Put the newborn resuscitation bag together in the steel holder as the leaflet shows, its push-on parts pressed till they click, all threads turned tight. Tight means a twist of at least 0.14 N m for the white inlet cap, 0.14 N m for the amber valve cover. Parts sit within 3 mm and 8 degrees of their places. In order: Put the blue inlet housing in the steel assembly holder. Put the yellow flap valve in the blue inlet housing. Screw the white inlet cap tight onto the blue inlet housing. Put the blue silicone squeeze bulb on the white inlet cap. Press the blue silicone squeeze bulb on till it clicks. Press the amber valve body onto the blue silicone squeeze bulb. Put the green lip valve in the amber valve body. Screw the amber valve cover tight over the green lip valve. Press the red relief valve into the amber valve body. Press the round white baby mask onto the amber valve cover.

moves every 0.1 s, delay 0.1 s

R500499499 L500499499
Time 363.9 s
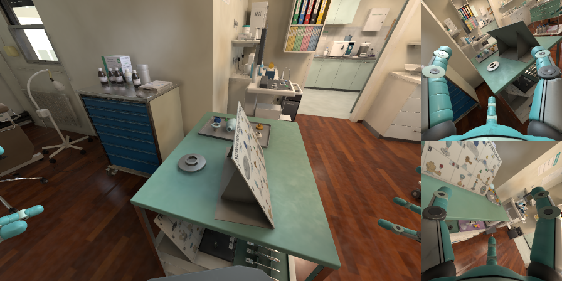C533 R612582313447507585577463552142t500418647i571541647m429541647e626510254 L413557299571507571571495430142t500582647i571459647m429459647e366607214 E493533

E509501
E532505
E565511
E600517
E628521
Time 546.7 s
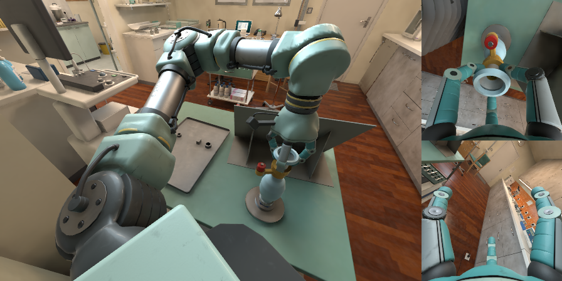C542 R627579179543507590585463463142t500418647i571541647m429541647e584507135 L543579320505600492457510590030t500524645i519488645m481489645e481528363 E550542

Lt500523501i517491501m484491501
Lt500513501
Lt500502501m495497500
hold
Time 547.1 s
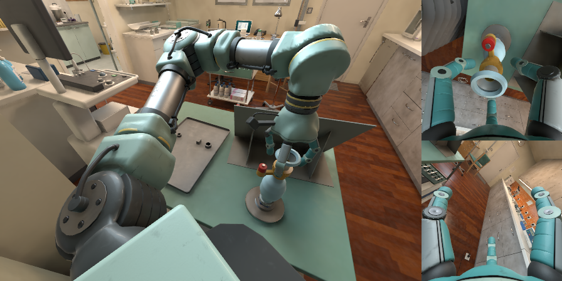C542 R627579179543507590585463463142t500418647i571541647m429541647e584507135 L543579320505600492457510590071t500547646i536479646m464479646e481528363 E550542

hold
hold
hold
hold
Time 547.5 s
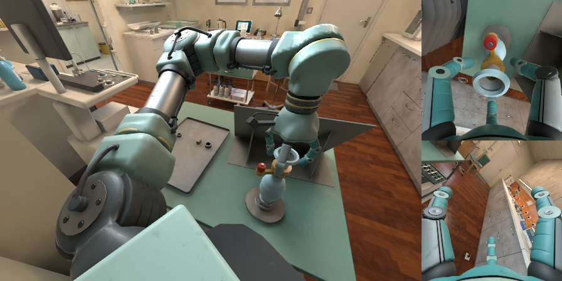C542 R627579179543507590585463463142t500418647i571541647m429541647e584507135 L543579319505600492457510590072t500545647i538478646m462478646e481528363 E550542

hold
L499487500
L497474501t500504500i504498501m496498500
L492463503502500499500t500508500i508495501m492496500
L483460505504500499500m493496500
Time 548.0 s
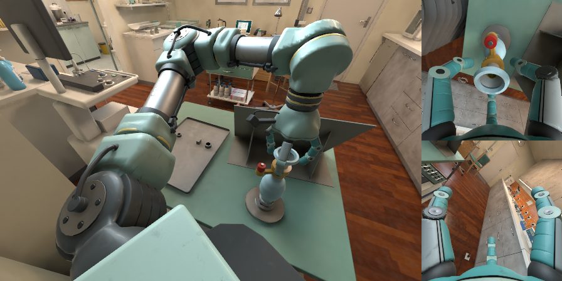C542 R627579179543507590585463463142t500418647i571541647m429541647e584507135 L543576320505600492457510590074t500545647i538478646m461477646e481526363 E550542

L471467509507500498500i505497500
L460475513509499497500
L454483516511499496500
L452486517512499495500
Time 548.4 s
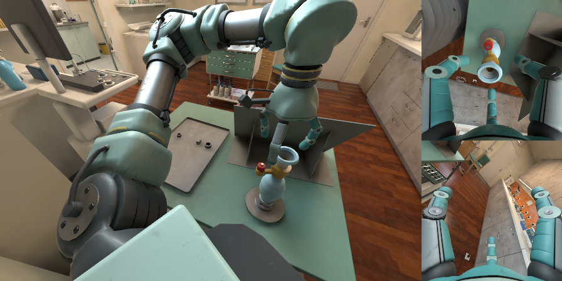C542 R627579179543507590585463463142t500418647i571541647m429541647e584507135 L536565322507600498457505590089t500553647i545474647m455474646e473519361 E550542

L457488515511500496500
L464490512509500497500
L476493508506500498500
hold
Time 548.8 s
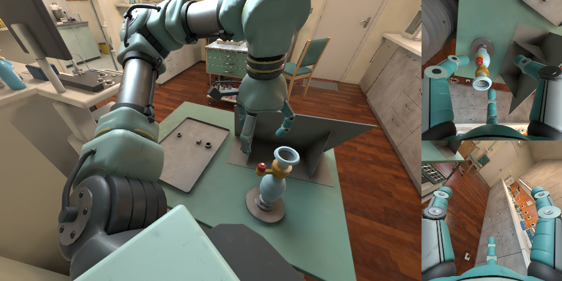C542 R627579179543507590585463463142t500418647i571541647m429541647e584507135 L523561328513599510457496590089t500553647i546473647m454474646e459518361 E550542

hold
hold
hold
hold
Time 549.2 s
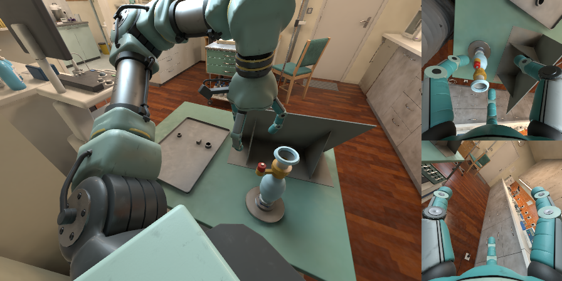C542 R627579179543507590585463463142t500418647i571541647m429541647e584507135 L520561329514598513457494590089t500553647i546473647m454474646e455518361 E550542

hold
hold
hold
hold
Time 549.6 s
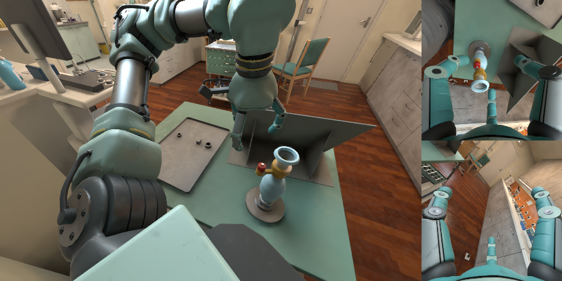C542 R627579179543507590585463463142t500418647i571541647m429541647e584507135 L520561329513598513457494590089t500553647i546473647m454474646e456518361 E550542

hold
